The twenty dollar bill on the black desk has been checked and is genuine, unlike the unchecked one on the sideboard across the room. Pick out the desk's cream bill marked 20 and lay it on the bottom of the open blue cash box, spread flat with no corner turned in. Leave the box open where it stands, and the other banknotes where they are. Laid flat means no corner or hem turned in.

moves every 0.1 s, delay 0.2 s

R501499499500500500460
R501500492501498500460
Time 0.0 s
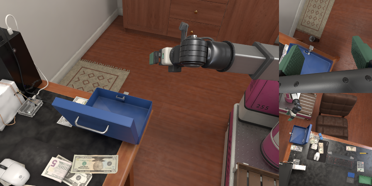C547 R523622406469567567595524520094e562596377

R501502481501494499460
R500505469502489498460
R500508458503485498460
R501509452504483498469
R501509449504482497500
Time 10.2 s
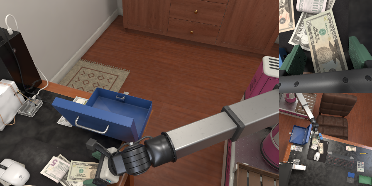C547 R462673324424564510514500599084e522641327

R501498500
hold
hold
hold
hold
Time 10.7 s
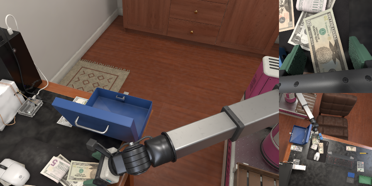C547 R462673324424564510513500599084e522641328

hold
R501499499
R501500499
hold
hold
hold
R501500500500501500500
hold
hold
R500500500500500500500
hold
hold
R500500499
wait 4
R500500499500500500469
hold
hold
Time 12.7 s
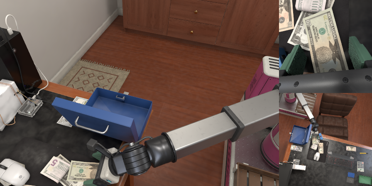C547 R462673324424564510514501599084e522642328

hold
R500500500500500500497
hold
R500495499
R500486499501499500500
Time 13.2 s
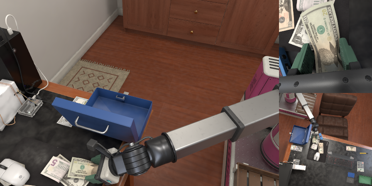C547 R462673324424564510514501599051e522642327

R500476495
R499469490
R499467486500500500503
R499470486
R499477489
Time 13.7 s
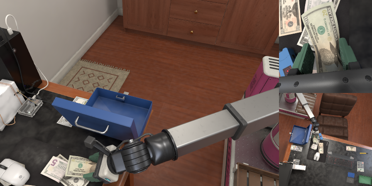C547 R461665322424564510513500599050e522634326

R499489494500500500497
hold
R501498500
hold
hold
